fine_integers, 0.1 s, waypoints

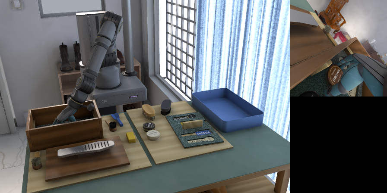R 430 -250 38, -4 -1 -100, 16 -99 0, 67, tips 12 0 105, 18 79 106, 4 79 105. Base. Camera 1516 -239 659, -87 27 -41, 31 95 -3
43015,-25005,3758,31240,2569,-590,6655,1248,-39,10471,1796,7892,10565,356,7859,10542,0,0,0

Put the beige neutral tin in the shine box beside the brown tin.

43015,-25005,7758,31240,2568,-591,6754,1251,-155,10465,1790,7936,10560,361,7911,10540,51,69,5
